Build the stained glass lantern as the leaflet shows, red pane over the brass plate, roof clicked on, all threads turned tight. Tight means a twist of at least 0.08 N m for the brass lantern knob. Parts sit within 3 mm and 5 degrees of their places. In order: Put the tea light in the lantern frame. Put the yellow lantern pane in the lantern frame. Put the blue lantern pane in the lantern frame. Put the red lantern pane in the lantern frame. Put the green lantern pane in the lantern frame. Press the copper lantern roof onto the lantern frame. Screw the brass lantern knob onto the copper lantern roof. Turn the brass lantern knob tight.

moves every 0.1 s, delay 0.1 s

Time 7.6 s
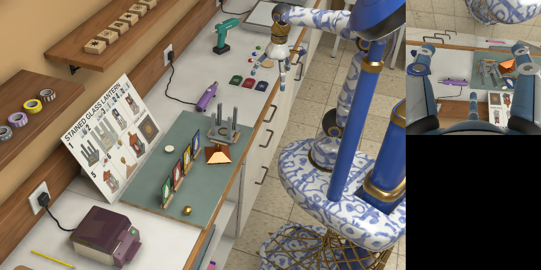C541 R569739607500600500427500431142t500418647i571541647m429541647e628670552

hold
B502505500
B507517500
B511529500
B513533500
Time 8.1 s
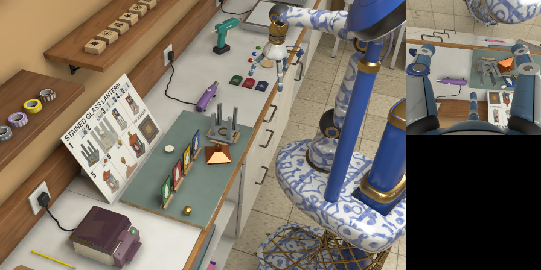C541 R566739606499600500427500431142t500418647i571541647m429541647e625670551

B511526500
B505513500
hold
hold
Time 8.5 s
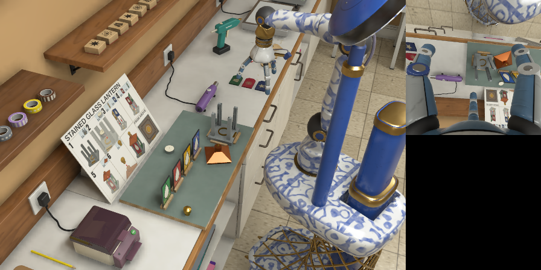C541 R555739601500600500427500431142t500418647i571541647m429541647e614670547

hold
hold
hold
hold
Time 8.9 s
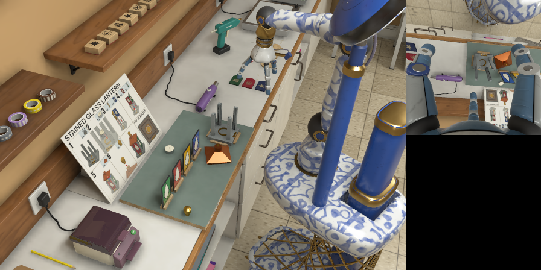C541 R555739601500600500427500431142t500418647i571541647m429541647e614670547

hold
R495503498500501500500t500503500i498499500m502499500
R488506496500502499500t500508500i493496500m507496500
R476512492501505498500t500512500i490494500m510494500
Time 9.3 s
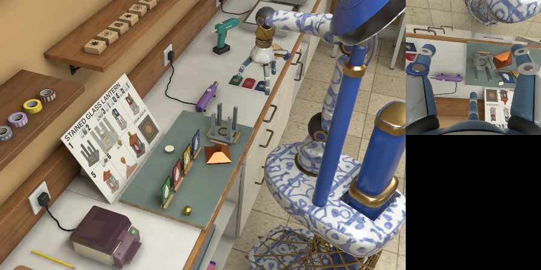C541 R554740601500600500427500432142t500420647i569540647m431540647e614670547

R465518488501507498500t500510500i491495500m509495500
R456523485501509498500t500508500i491495500m509495500
R449526483502510498500t500506500i491495500m509495500
R446527482502510498500t500505500i491495500m509495500
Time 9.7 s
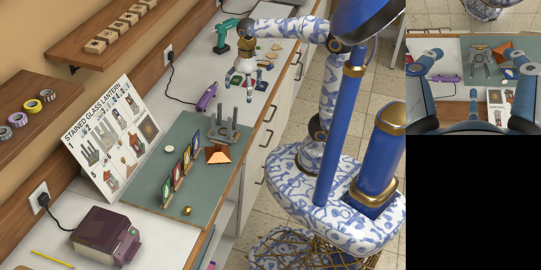C541 R538748596504600501419504441116t500433647i557533647m443533647e603670551

R447527482502510498500t500506500i491495500m509495500
R447528482502510498500t500507500i491495500m509495500
R446528481502511498500t500508500i491494500m509494500
R446528482501511498500t500508500i490494500m510494500
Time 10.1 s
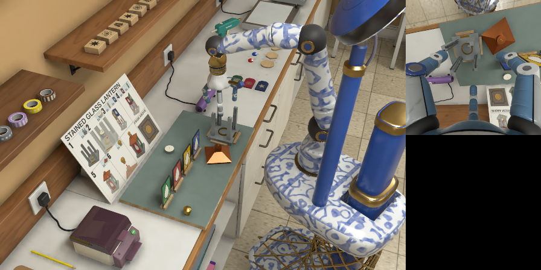C541 R515760588510599503412510454094t500441647i546527647m454527647e582673556

R447528482501510498500t500508500i490494500m510494500
R447528482502510498500t500508500i490494500m510494500
R447528482502510499500t500508500i495497500m505497500
R447529482502510499500t500510500i495498500m505498500
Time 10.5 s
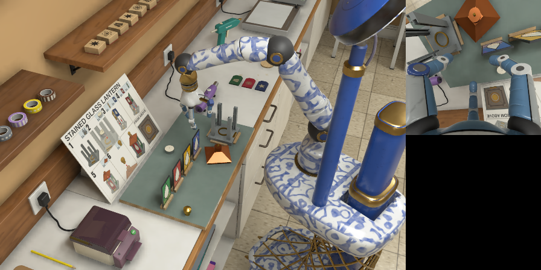C541 R492772581515599503406516469069t500452647i535520647m465520647e559684558

R449530483502510498500t500504499i498499499m502499499
R460534486501508499500t500510497i485491495m515491495
R474535491501505500500t500503500i499499500m501499500
R487528496t500504501
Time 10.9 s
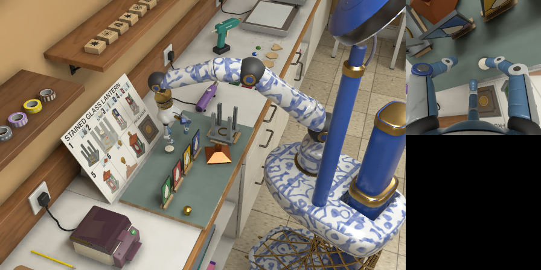C541 R473786574520598503404520482049t500462645i526515645m474515645e539703557

R495518499500501501500
R499508500
hold
hold
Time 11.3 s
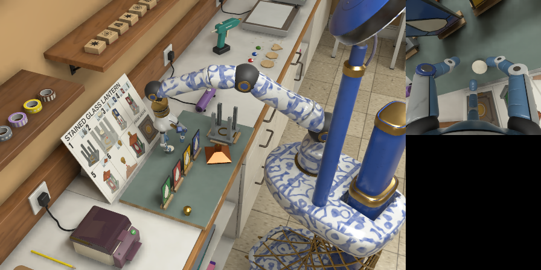C541 R470793574519598503403520483056t500463647i531518647m469518647e535709557

hold
hold
R501501499
R503502499
R503507499
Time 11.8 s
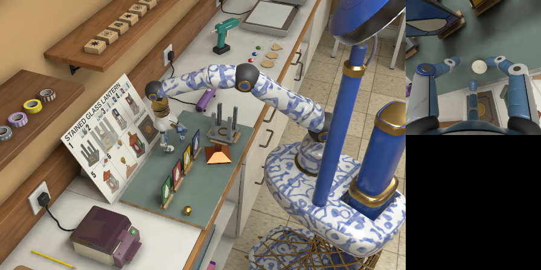C541 R470793574519598503403519483056t500464647i531518647m469518647e535709557

R501512500
R500512500
R500508500
hold
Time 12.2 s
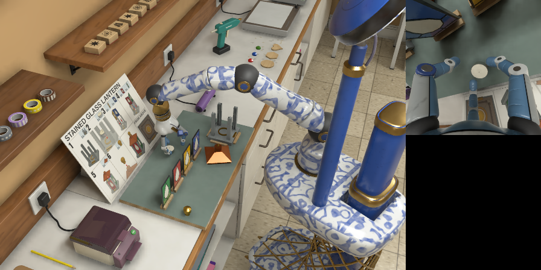C541 R471797574519598503403519483056t500464647i531518647m469518647e534710557

R500501500
R500500500
hold
Rt500503500i497498500m503498500
Rt500506500i495497500m505497500
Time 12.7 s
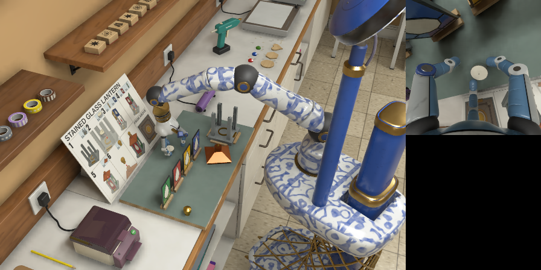C541 R471798573519598503403519483056t500464647i531518647m469518647e534710557

hold
Ri499499500m502499500
Rt500504499i494497498m506497498
Rt500508497i489494496m511494496
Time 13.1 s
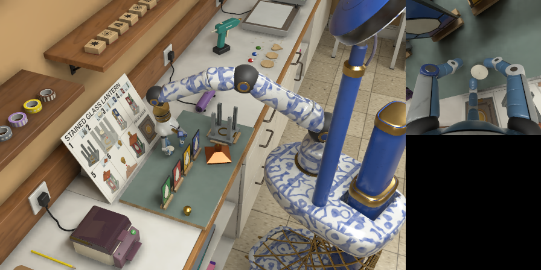C541 R471798573519598503403519483045t500470647i527515647m473515647e534710557

Rt500512496i485492494m515492494
Rt500499501i503502501m498502501
Ri503504502m497504502
Ri504505502m496505502
